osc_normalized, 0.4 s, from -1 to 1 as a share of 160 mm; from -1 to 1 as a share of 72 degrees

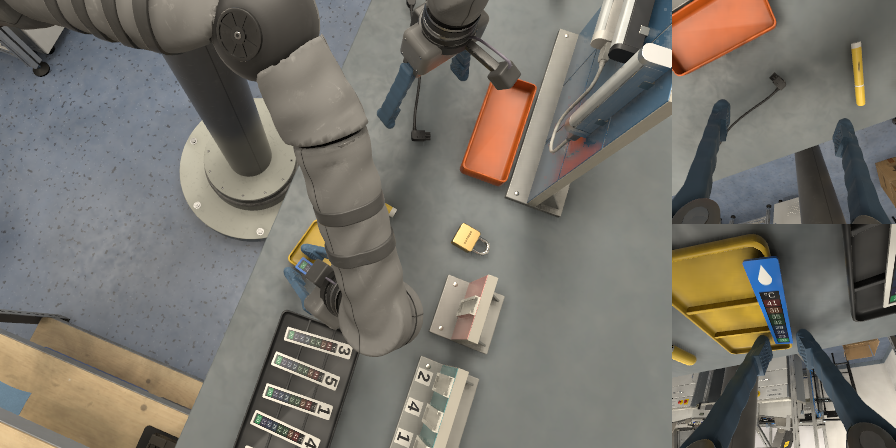R 485 -248 26, -57 4 -82, 1 -100 -6, 31. L 490 56 149, 0 0 -100, -32 -95 0, 124. Camera 602 -312 792, -14 19 -97, 80 60 0

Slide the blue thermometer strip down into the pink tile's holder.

[0.247, 0.003, 0.101, -0.033, -0.043, -0.005, 0.50, 0.000, 0.000, 0.000, 0.000, 0.000, 0.000, -1.00]
